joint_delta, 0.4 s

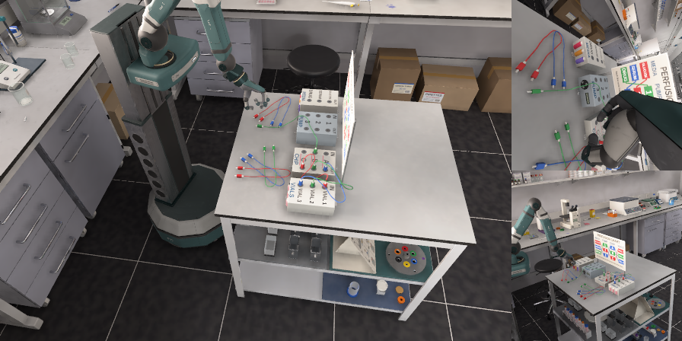R joints -5 31 139 -30 -45, 486 27 184, 22 -41 -89, 76 64 -10, 15, tips 17 26 106, 17 68 108, 6 43 74. Torso joints 822. Base. Camera 1009 -1029 1173, -30 58 -76, 91 41 -5

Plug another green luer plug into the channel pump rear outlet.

R459472516515538501t500499500i500501500m500500499
